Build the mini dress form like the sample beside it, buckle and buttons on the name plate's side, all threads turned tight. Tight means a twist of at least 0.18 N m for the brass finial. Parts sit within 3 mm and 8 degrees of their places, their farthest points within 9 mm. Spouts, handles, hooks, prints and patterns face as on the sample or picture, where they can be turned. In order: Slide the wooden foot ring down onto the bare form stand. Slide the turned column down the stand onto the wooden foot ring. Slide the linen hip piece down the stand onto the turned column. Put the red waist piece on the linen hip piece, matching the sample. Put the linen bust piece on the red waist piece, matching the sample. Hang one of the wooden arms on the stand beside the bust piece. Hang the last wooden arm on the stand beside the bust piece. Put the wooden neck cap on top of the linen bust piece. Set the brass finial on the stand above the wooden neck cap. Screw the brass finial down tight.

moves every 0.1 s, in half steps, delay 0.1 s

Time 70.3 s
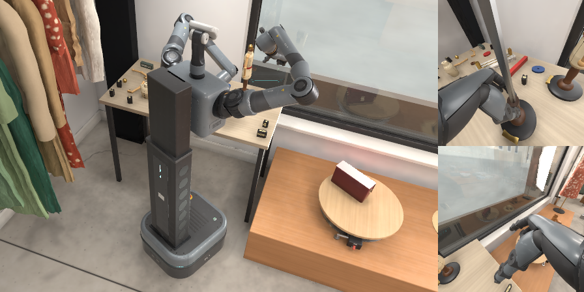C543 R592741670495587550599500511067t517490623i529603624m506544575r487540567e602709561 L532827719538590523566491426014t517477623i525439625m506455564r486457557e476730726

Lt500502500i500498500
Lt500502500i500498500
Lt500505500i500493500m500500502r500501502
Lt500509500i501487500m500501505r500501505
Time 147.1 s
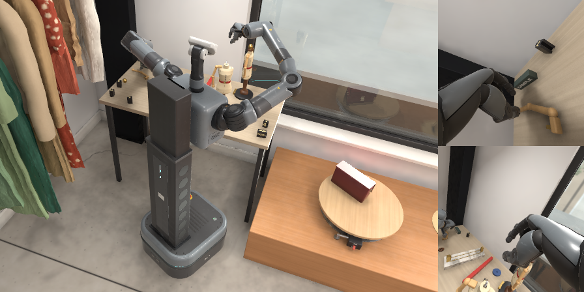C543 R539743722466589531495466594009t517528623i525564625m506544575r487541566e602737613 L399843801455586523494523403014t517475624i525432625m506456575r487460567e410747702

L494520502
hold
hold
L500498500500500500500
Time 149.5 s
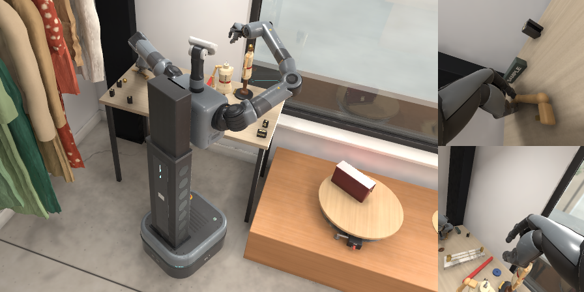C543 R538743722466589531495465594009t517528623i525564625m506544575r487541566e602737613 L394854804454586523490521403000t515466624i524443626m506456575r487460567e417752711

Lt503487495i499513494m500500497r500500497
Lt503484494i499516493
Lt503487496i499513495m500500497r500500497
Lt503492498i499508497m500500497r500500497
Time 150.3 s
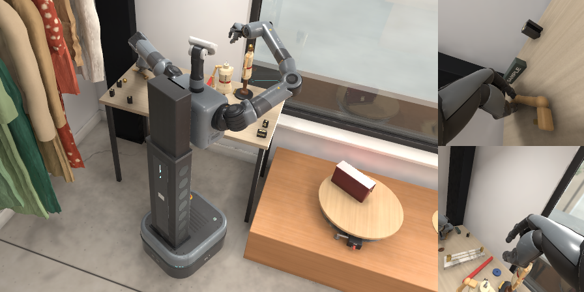C543 R539743722466589531495466594009t517528623i525564625m506544575r487541566e602737613 L394854804454586523490521403000t515466623i524444625m506456568r487460560e418752711

hold
Lt503493498m500499498r500499499
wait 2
R497486497504502499500t500494500i501506500 L500496500m500500499r500499499
R492472490508506499500t500489500i501511500 L502490499
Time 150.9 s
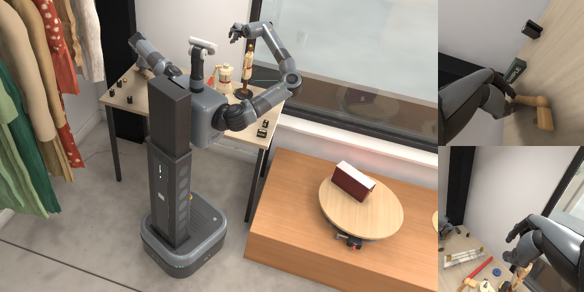C543 R539743722466589531495466594009t517528623i525564625m506544575r487541566e602737613 L394854804454586523490521403000t515466623i524443625m506455565r487459558e418752711

R479462472515512499500t500488500i501512500 L504476499
R465462451523518498500i501508500 L507458497499502498500
R454464434526520497500e488434434 L522436490497504497500
R454470428529520498500t500498500e487440432 L542422482496504495500
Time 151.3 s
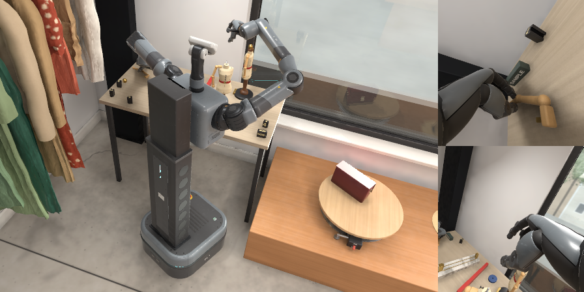C543 R535736717470585543503456590027t517516623i526577625m506544575r487541566e602730607 L395850804454586523489521403000t516466623i524443625m506455564r487458557e415750707

R487486430530516500500e501470427 L560422478495506491500i499508497
R528506443529512502500 L573428477493506492500t503491497i499509496
R567524473527506503500 L583432476491506493500t503489497i499511496r500499499
R591534503524502506500 L588436473493508492500t503487496i499512495m500500499
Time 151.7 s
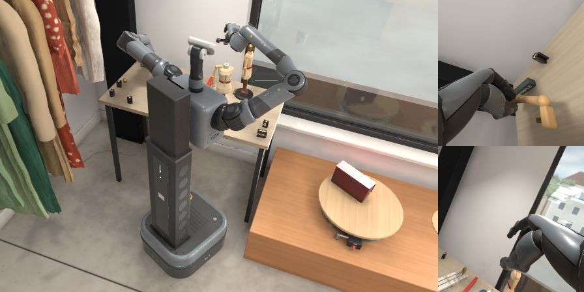C543 R531732703478573565513437576029t517515623i526578625m506544575r487541566e602723590 L407834800460589522487518402000t516466623i524444625m506455564r487458557e406745696

R596538522522496507500 L588440472493508492500t503486496i499513495
R589534533519490506500 L585442470493506492500t504485495i499515493
R565514553517484506500 L583442471493506492500t504485495
R537492571517478506500 L586442472493506494500i499515494
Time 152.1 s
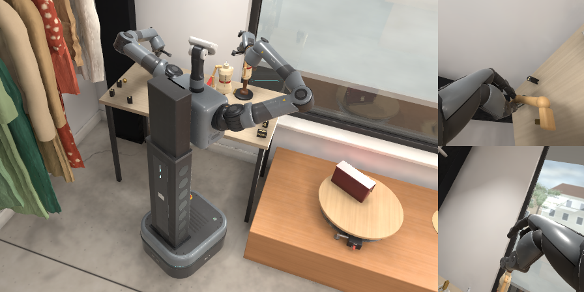C543 R551739707473560575514425565029t517515623i526578625m506544575r487541566e609734581 L427820794466592519483514403000t515465623i524444625m506455563r486457556e403743689

R500478579515474507500 L584442473493506492500
R470472575514472508500 L582442474493506492500
R462482563509474507500 L581442472493506492500e503506509
R467494549507478506500 L585442470493506492500t504488496i499512495e506508517
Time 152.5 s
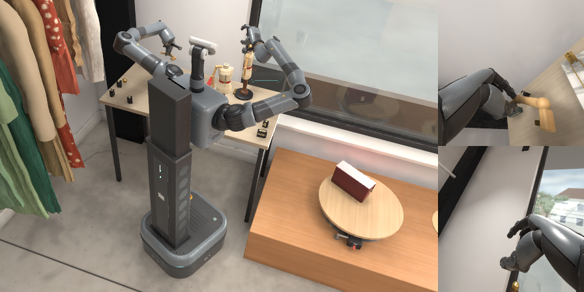C543 R552735723456550575507419558029t517515623i526578625m506544575r487541566e608735593 L445807788472594517479511403000t515465623i524444625m506455563r486457556e403742688

R477502534506486504500 L587440470493506492500t503492498i499508497
R487508522 L589440471493506494500t503494499i499506498
R495506510 L588440472493506494500
R499500503500500500500 L586440472493506492500t503493498m500500501
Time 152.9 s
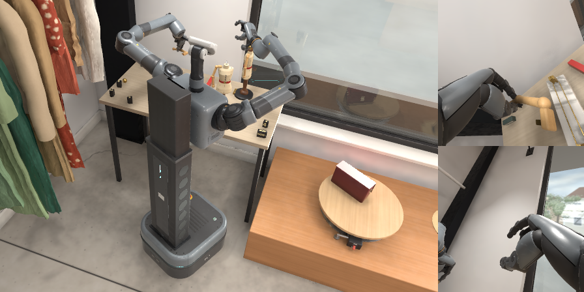C543 R546735731446545571503417555029t517515623i526578625m506544575r487541566e605733603 L464795782478597513475507403000t515466623i524444625m506455563r486457556e405743692

L583440471493506492500r500500501
L583440471493508492500
L585442470493506494500
L586442472493506494500
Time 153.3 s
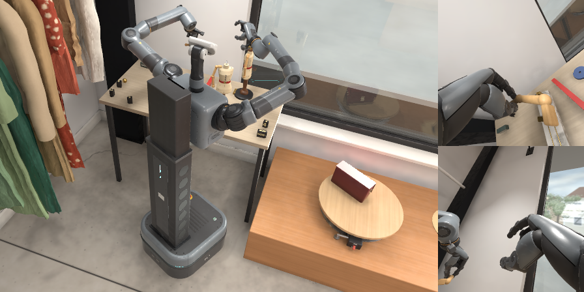C543 R546735731446546571503417555029t517515623i526578625m506544575r487541566e605733604 L484782776484598509471504404000t516466623i524443625m506455564r486457557e411742700

L586442472493506492500
L586442472495506491500
L583442471495506493500
L583440471495506493500
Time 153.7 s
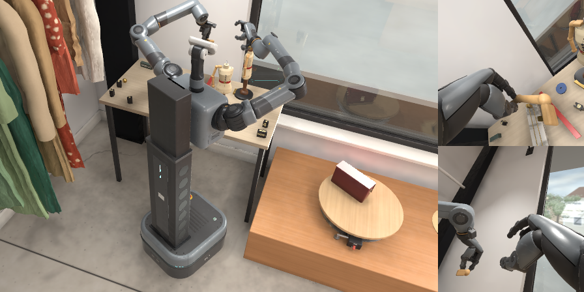C543 R546735731446545571503417555029t517515623i526578625m506544575r487541566e605733604 L503769770490599505467501406000t516466623i524443625m506455564r486457557e421740709

L584442473493506494500e563480532
L582444474493506494500
L572450475495506493500
L558460478495504493500
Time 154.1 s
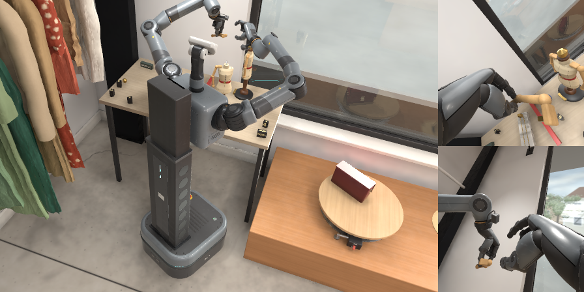C543 R546735731446546571503417555029t517515623i526578625m506544575r487541566e605733604 L521756764495600501463499407000t516466623i524443625m506455564r486457557e435737717

L539470485
L525480493499502498500
L512490498
L504496499
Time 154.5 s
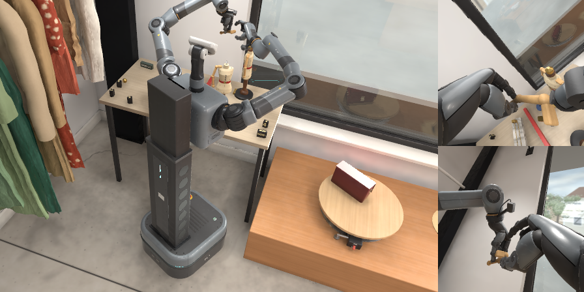C543 R546735731446545571503417555029t517515623i526578625m506544575r487541566e605733604 L531750761498600498461498408000t516466623i524443625m506455564r486457557e443734719

hold
hold
R497508510503496503500t500505500i499495500
R497518520506490504500
R493522526504492505500t500505500i499495500
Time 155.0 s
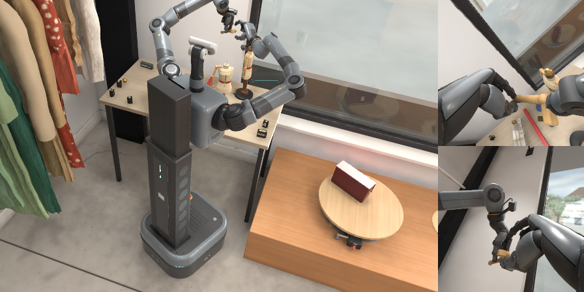C543 R545736732445544571503416555028t517516623i526577625m506544575r487541566e605735605 L532749761498600499461498408000t516466623i524443625m506455564r486457557e444734719

R486518525503496503500t500504500i499495500
R484512519t500504500i499495500
R487508516i499494500
R492504507t500504500i499494500
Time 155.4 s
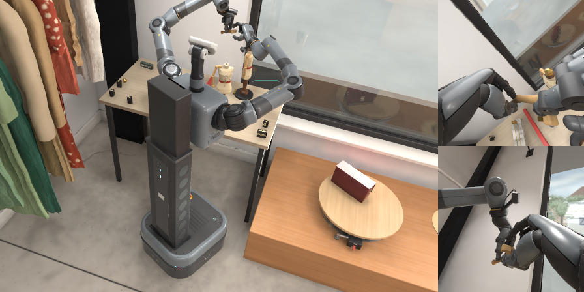C543 R543740737441541569502415553018t517521623i526570625m506544575r487541566e604740612 L532749761498600498461498408000t516466623i524443625m506455564r486457557e444734719

Rt500504500i499494500
Rt500504500i499494500
Rt500504500i499494500
R500500500t500504500i499494500
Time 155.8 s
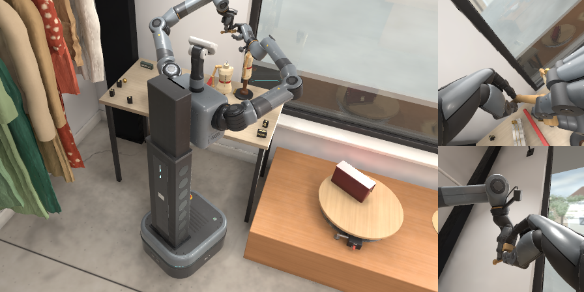C543 R542740738441541570502415553010t517526624i525562625m506544575r487541566e604741613 L532749761498600499461498408000t516466623i524443625m506455564r486457557e444734719

Rt500504500i499494500
Rt500505500i500495500
Rt501510497i499488495m500500499r500500499
Rt502522493i498478489m500500497r500500497
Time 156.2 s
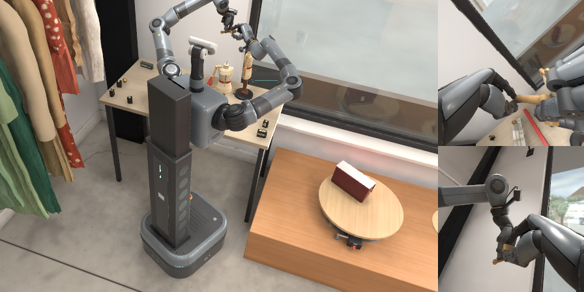C543 R542740738441541570503415553005t517529624i524557626m506544575r487541566e604741613 L532749761498600499461498408000t516466623i524443625m506455564r486457557e444734719

Rt504530487i498471482
Ri498472484m500500497r500500497
Rt507531488i498471484m500500497r500500497
Rt509529489m500500497
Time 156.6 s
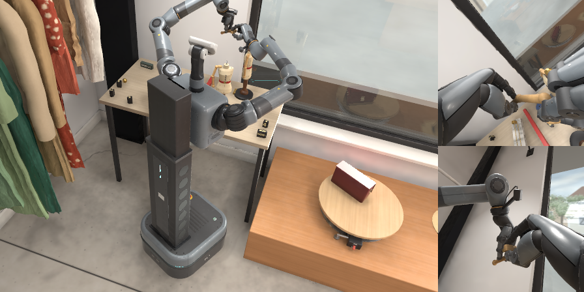C543 R542741738441541570503415553001t513532622i524555625m506544572r487541563e604741613 L532749761498600499461498408000t516466623i524443625m506455564r486457557e444734719

Ri498470483m500500497r500500497 Lt501494498
hold
Rm500500497r500501497
hold
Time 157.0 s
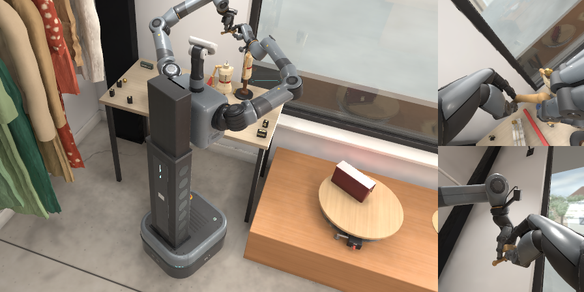C543 R542740738441541570503415553001t513532623i524555625m506544567r487541559e604741613 L532749761498600499461498408000t516465623i524443625m506455564r486457557e444734719

Rt510529488m500500497r500501498 Lt501496499i500505498
Lt500499500i500502500
Lt500501500i500499500
Rt510529488m500501499r500501499 Lt500501500i500499500
Lt500502500i500498500
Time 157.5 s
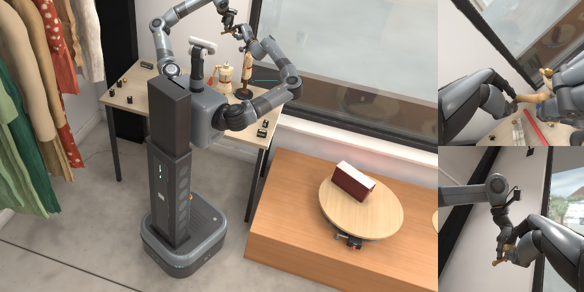C543 R542740738441541570503415553001t513532623i524555625m506544564r487542557e604741613 L532749761498600498461498408001t515466623i524443626m506455564r486457557e444734719

Lt500503500i500498500
Lt501506500i501493500m500500502r500501501
Lt501510500i501489499m500501505r500501504
Lt501508500m500500506r500501505
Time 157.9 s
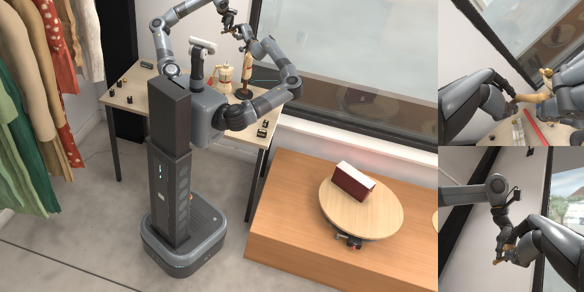C543 R542740738441541570503415553002t514532623i524555625m506545564r486543556e604741613 L532749761498600498461498408006t515470623i525439625m506455565r486457558e444734719

Lm500500506r500501505
Lm500500505r500501505
Lm500500504r500501504
Rt511529488
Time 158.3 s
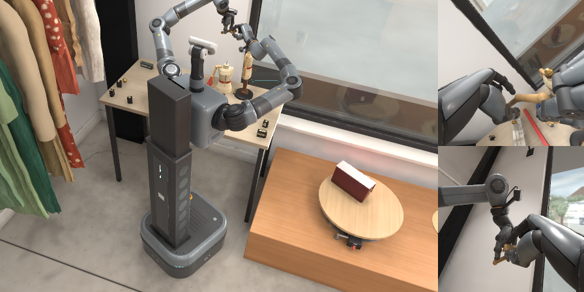C543 R542740738441541570503415553002t514532623i524555625m506545564r486543556e604741613 L532749761498600498461498408018t516477623i526430624m506456572r487459564e444734719

L500498500
L500496500
L499484498
R501500497 L499470498501500497500
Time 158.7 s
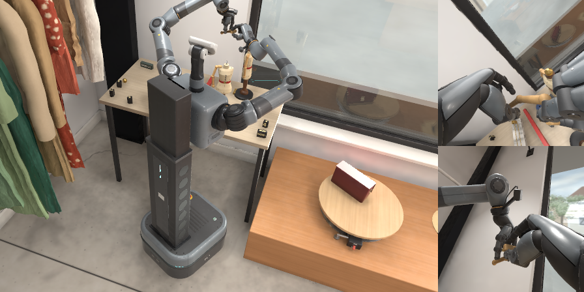C543 R542740738441541570503415553002t516531623i524555625m506545564r486543556e604741613 L532749761498600498461498408018t516478623i526430624m506456575r487459566e444734719

R501506485495502498500 L499452498504502492500
R502510471490506497500 L496442495506506487500
R502514461483514496500 L485444489509508478500
R505518456476520492500 L473456480511508472500
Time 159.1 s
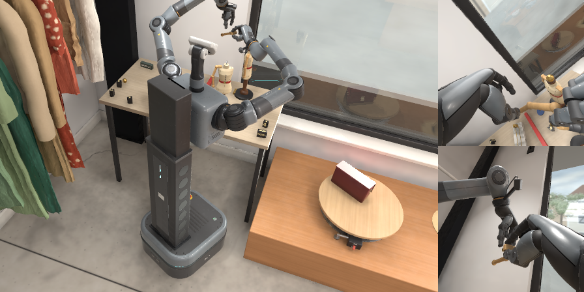C543 R543742736443544569503417556002t516531623i524555625m506545564r486543556e605740610 L532740761504600501459502409018t516478623i526430624m506456575r487459566e444733718

R507520455471520492500 L459486470512508470500
R512522459471520492500e475418450 L450514463512510468500
R522524466471522492500e460408455 L447528462510510471500
R531522475471524492500e450410463 L449528461508508471500
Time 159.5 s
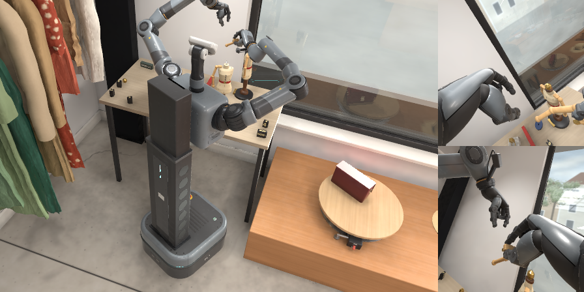C543 R545747726456561566508429570002t516531623i524555625m506545564r486543556e604729600 L525736755526596510455520413018t516478623i526430624m506456575r487459566e426737711

R541520485471524492500e457432477 L457524465507508474500
R545520494471522492500e478468491 L463520469507508478500e432524425
R540528498469520490500e488488502 L473514478505504485500
R528538496469520492500e487490511 L482508485502502493500
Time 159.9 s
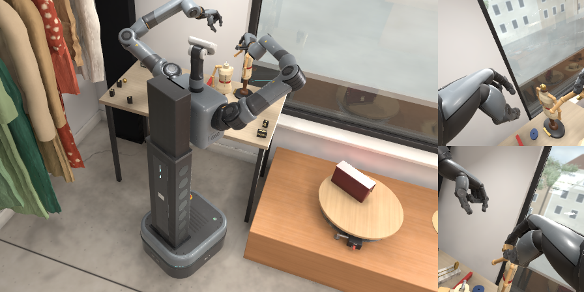C543 R554752722472576558517444581002t516531623i524555625m506545564r486543556e597716594 L516740748544589514455535418018t516478623i526430624m506456575r487459566e407742694

R511540494471522492500 L491504493
R490540491471522492500
R469536490471522492500
R459530492471522492500
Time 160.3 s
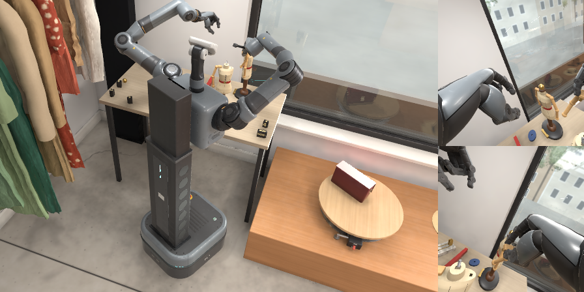C543 R557761720485589542528463589002t516531623i524555625m506545564r486543556e592712598 L514742745547587515456538419018t516478623i526430624m506456575r487459566e404744690

R453524494471522492500
R454524496471522492500
R460530496473520491500
R469534497476518492500
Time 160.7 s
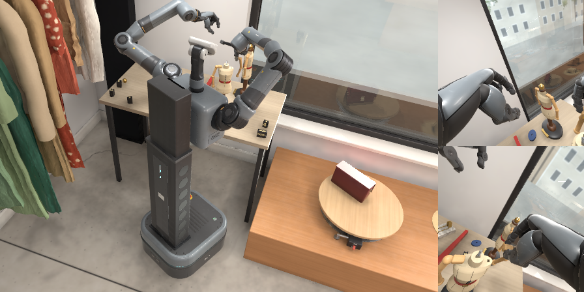C543 R548768718496597523541480589002t516531623i524555625m506545564r486543556e581706607 L513742745547587515456537419018t516478623i526430624m506456575r487459566e404744690

R482532498483512496500
R494526500490506497500
R500514500
Re492496501
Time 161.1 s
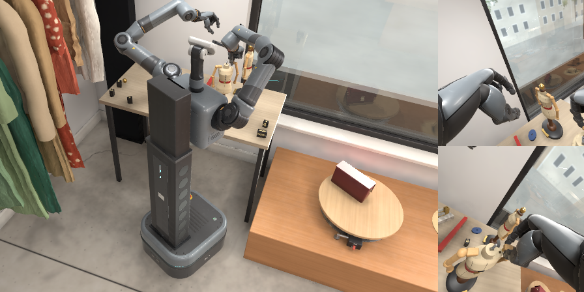C543 R543775717502599510549490587002t516531623i524555625m506545564r486543556e574706615 L513742746547587515456537418018t516478623i526430624m506456575r487459566e404744690

R499500498
hold
hold
hold
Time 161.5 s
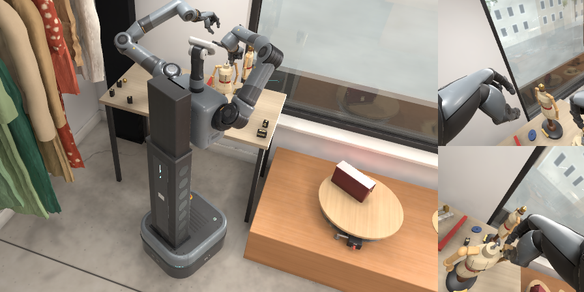C543 R543775717502599510549490587002t516531623i524555625m506545564r486543556e573706615 L513742745547587515456537419018t516478623i526430624m506456575r487459566e404744690

R503500503497492499500
R502500506495482498500
R503500507495476498500
R505502507495476498500
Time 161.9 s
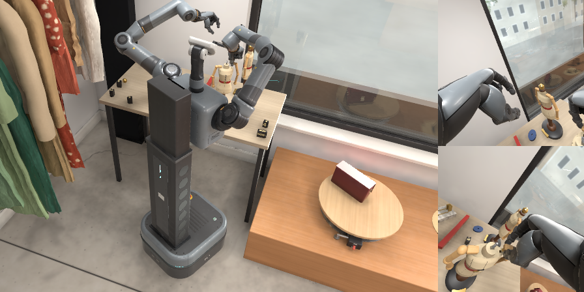C543 R543775717502600508543492590002t516531623i524555625m506545564r486543556e575707616 L513742745547587515456537419018t516478623i526430624m506456575r487459566e404744690

R503508503497484499500
R500514500
hold
hold
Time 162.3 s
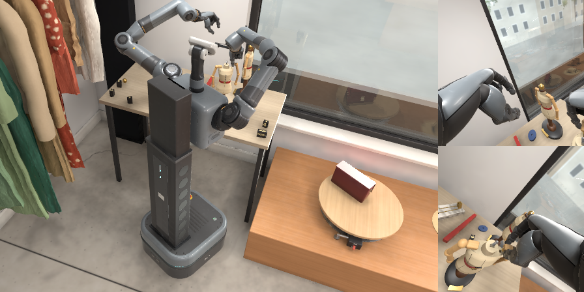C543 R544777718502600506532493595002t516531623i524555625m506545564r486543556e578710616 L514742746547587515456537419018t516478623i526430624m506456575r487459566e404744690

hold
hold
R502500499
R500504500498498501500
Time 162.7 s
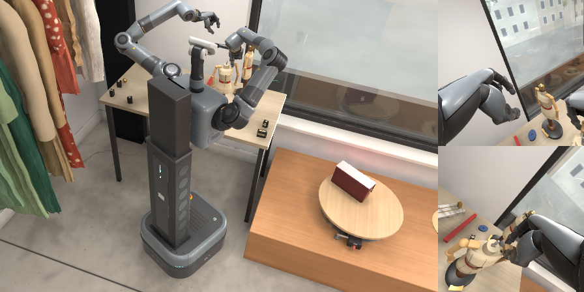C543 R544777718502600506532493595002t516531623i524555625m506545564r486543556e578710616 L513742746547587515456537419018t516478623i526430624m506456575r487459566e404744690

R500508500
R501510502
R500510500499500498500
R500510500
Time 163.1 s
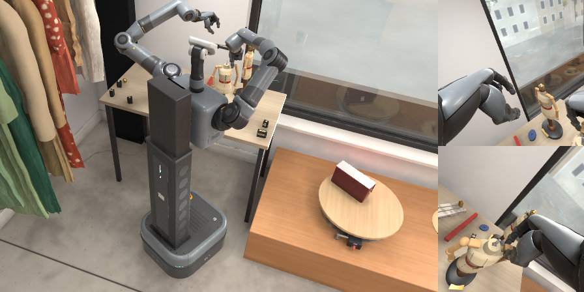C543 R544779719502600505531494595002t516531623i524555625m506545564r486543556e579711617 L513742746547587515456537418018t516478623i526430624m506456575r487459566e404744690

R500514500
hold
hold
R502510499
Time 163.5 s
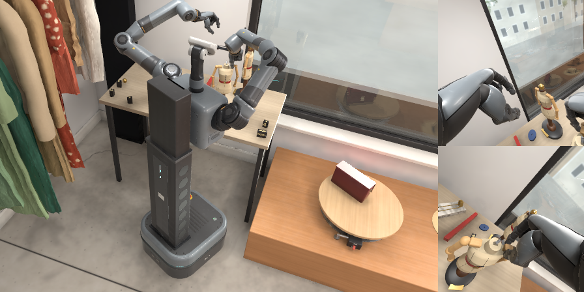C543 R544780718503600506531494595002t516531623i524555625m506545564r486543556e578711617 L513741745547587515456538419018t516478623i526430624m506456575r487459566e404744690

hold
Rt508526490i498473486
R500506500t503511497i499488495
Rt500499500i500501500
R500504500t500499500
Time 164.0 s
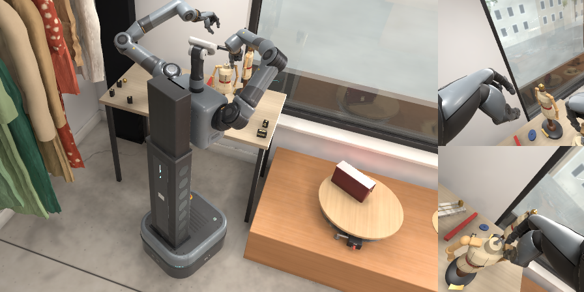C543 R544780718503600506531494595003t516531623i524556625m506545564r486543556e579711617 L513742745547587515456538419018t516478623i526430624m506456575r487459566e404744690

R502502499t500499500i500501500
Rt500499500i500502500
R500498500t501496500i501504500m500500501r500500501
R500488500i501507499m500499505r500499505
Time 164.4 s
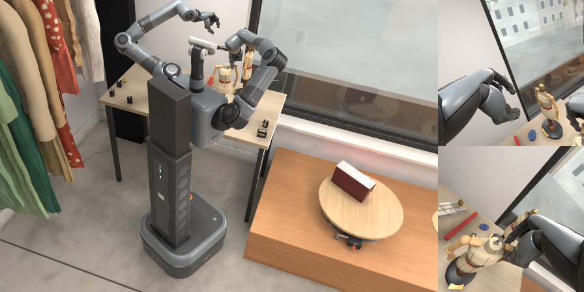C543 R544780718503600505531494595007t516528623i524558625m506545564r486543556e579711617 L513742746547587515456537418018t516478623i526430624m506456575r487459566e404744690

R499476498t501498500i501505500m500500506
R498476488t500502500m500500506r500499505
R495484476t500503500m500500506r500499505
R494494472t500503500r500499505
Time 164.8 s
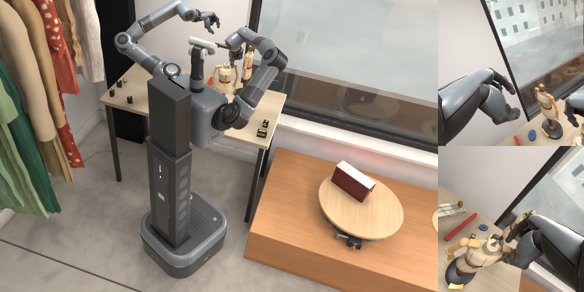C543 R544777718503600505531494595012t517526623i525564625m506544570r487542561e579710616 L513742746547587515456537418018t516478623i526430624m506456575r487459566e404744690

R493502477m500500503
R497504486r500499502
hold
hold
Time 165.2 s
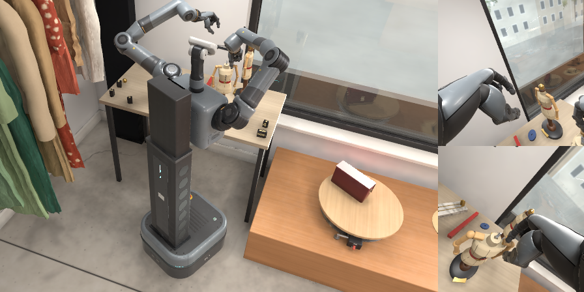C543 R543776713503600505531494595009t517528623i525565625m506544574r487541566e580708613 L513742745547587515456537419018t516478623i526430624m506456575r487459566e404744690

hold
R499504498i500499499
R499508498
R499514498
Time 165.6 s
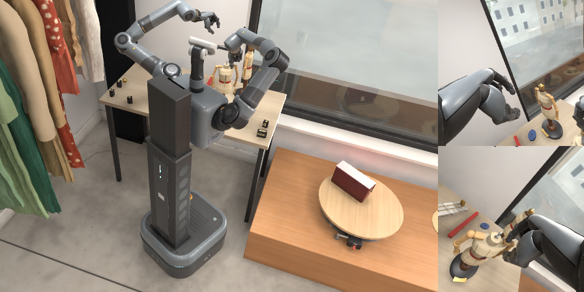C543 R543776713503600505531494595009t517528623i525564625m506544575r487540567e580708612 L513742745547587515456537419018t516478623i526430624m506456575r487459566e404744690

R500518500
R502522499i500501501
R502526499i500502501
R501530497
